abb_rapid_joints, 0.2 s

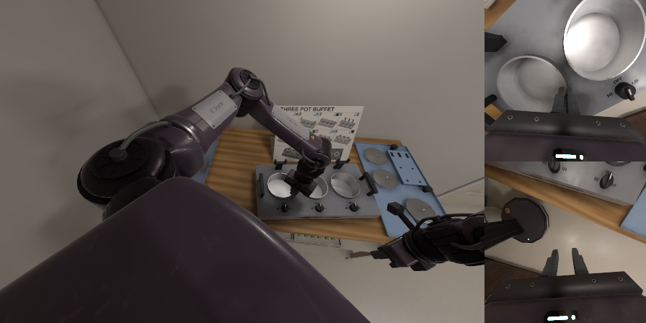R joints 99 45 -113 110 -72 0 87, 437 -191 217, 0 0 -100, 92 -39 0, 26. L joints 85 23 -119 86 -58 -3 -18, 475 110 94, 1 0 -100, 14 -99 0, 4. Torso joints 922. Base. Head 47 55. Camera 107 52 762, 39 42 -82, 73 -69 0
T_ROB_R: MoveAbsJ [98.9,45.0,-113.1,110.2,-72.2,0.0,87.2], vmax, fine, tool0;
T_ROB_R: g_MoveTo 26.1;
T_ROB_L: MoveAbsJ [85.1,22.8,-119.2,86.1,-58.4,-3.0,-18.3], vmax, fine, tool0;
T_ROB_L: g_MoveTo 4.2;
Set_torso [922.0];
Set_base [0.0,0.0,0.0];
Set_head [46.5,55.1];

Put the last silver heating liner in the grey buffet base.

T_ROB_R: MoveAbsJ [98.9,45.0,-113.1,110.3,-72.2,-0.1,87.2], vmax, fine, tool0;
T_ROB_L: MoveAbsJ [84.2,22.3,-119.5,84.9,-57.8,-3.1,-18.9], vmax, fine, tool0;
T_ROB_L: g_MoveTo 18.2;
Set_base [0.1,-0.1,0.0];
